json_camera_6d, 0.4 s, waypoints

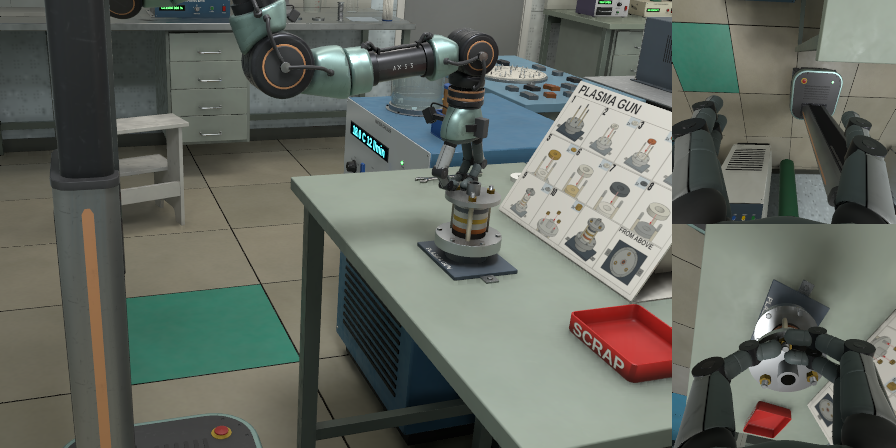R 206 -59 1337, -4 93 37, 69 -25 68, 2, tips 0 -11 129, 12 9 131, -12 7 130. L -164 -343 1725, -5 93 37, 30 36 -88, 126, tips 0 75 145, 12 -74 147, -12 -74 147. Base. Camera 554, 4 -93 -37
{"right": {"position": [0.206, -0.059, 1.337], "rotation": [-0.725, -0.286, 0.626, 0.687, -0.245, 0.684], "gripper": 0.002, "thumb": [0.000, -0.011, 0.129], "index": [0.012, 0.009, 0.131], "middle": [-0.012, 0.007, 0.130]}, "left": {"position": [-0.164, -0.343, 1.725], "rotation": [0.953, -0.069, 0.296, 0.300, 0.365, -0.881], "gripper": 0.126, "thumb": [0.000, 0.075, 0.145], "index": [0.012, -0.074, 0.147], "middle": [-0.012, -0.074, 0.147]}, "base": [0.000, 0.000, 0.000]}

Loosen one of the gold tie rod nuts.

{"right": {"position": [0.208, -0.059, 1.337], "rotation": [-0.999, -0.051, 0.000, 0.019, -0.371, 0.928], "gripper": 0.000, "thumb": [0.000, -0.005, 0.126], "index": [0.012, 0.001, 0.126], "middle": [-0.012, 0.001, 0.127]}, "left": {"position": [-0.163, -0.343, 1.725], "rotation": [0.953, -0.068, 0.296, 0.300, 0.365, -0.881], "gripper": 0.126, "thumb": [0.000, 0.075, 0.145], "index": [0.012, -0.074, 0.147], "middle": [-0.012, -0.074, 0.147]}, "base": [0.000, 0.000, 0.000]}
